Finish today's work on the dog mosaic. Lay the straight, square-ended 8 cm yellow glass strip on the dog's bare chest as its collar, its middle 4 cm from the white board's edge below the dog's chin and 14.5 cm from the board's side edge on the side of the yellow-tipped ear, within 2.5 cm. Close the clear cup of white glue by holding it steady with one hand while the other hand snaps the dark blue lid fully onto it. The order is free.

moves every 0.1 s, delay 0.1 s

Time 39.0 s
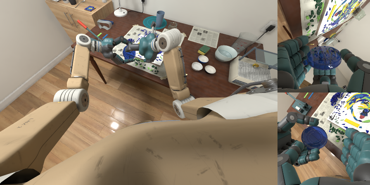C564 R501608379452568555588542523112t500429680i543567683m514567683r486567683l457567683e562617289 L480615385586544525507440580084t500560680i543450684m514450684r486450684l457450684e432593286

R522510505 L467482489508504502500
R516507503 L471483490516508504500
R508502501 L480488493526514507500
L490494496535519509500
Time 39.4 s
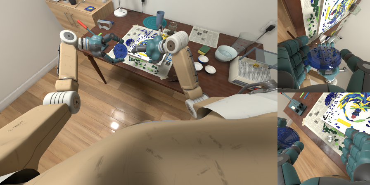C564 R510612382452568555588542523112t500429680i543567683m514567683r486567683l457567683e578615289 L467609381586544525517428567084t500560680i543450684m514450684r486450684l457450684e422593284

L497497498541521511500
R499499499 L499498499545522512500
L500498498546523513500
L500498498546523513500
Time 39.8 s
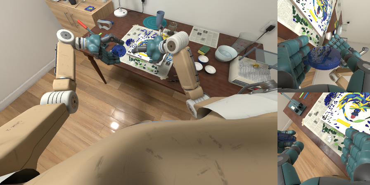C564 R510613382452568555588542523112t500429680i543567683m514567683r486567683l457567683e579615288 L465608381587543525542410512084t500560680i543450684m514450684r486450684l457450684e421592284

R499498498 L500498498546523512500
R499498498500500501500 L500499498546523512500
R499498499 L500498498546523513500
L500498498545523513500
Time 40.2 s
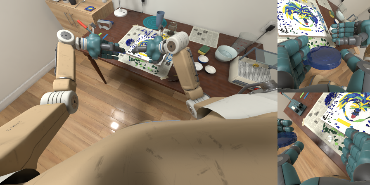C564 R510613382452568555587543523112t500429680i543567683m514567683r486567683l457567683e579615288 L466608381587543525547445431084t500560680i543450684m514450684r486450684l457450684e421592284

R499498499 L499498499545523513500
L499498499545523513500
L499498498545522513500
R499498499 L501499498542521512500
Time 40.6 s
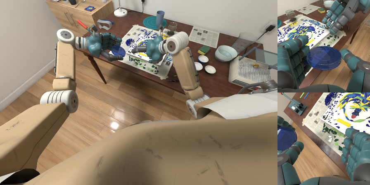C564 R510613382452568555587543523112t500429680i543567683m514567683r486567683l457567683e579615288 L466608381587544524520514403084t500560680i543450684m514450684r486450684l457450684e421592284

R495497498 L506501500534517509500
R490496498 L512504502524513506500
R483494497 L520509504514507504500
R478494497 L527512506505502502500
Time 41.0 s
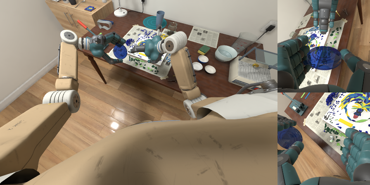C564 R508612382452568555587543523112t500429680i543567683m514567683r486567683l457567683e576616288 L468609382587544524495555417084t500560680i543450684m514450684r486450684l457450684e422592285

R476493497501500500500 L530513507501500501500
R477492497 L529512506
R481494497 L523510504501500500500
R486495498 L515506502
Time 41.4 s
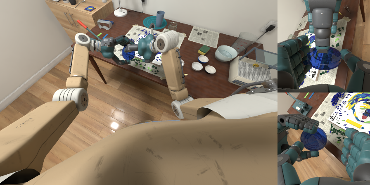C564 R497609381451568556587543524112t500429680i543567683m514567683r486567683l457567683e560618288 L482616386586544524492559420084t500560680i543450684m514450684r486450684l457450684e431592287

R493497498 L506501500
L502499499
hold
hold
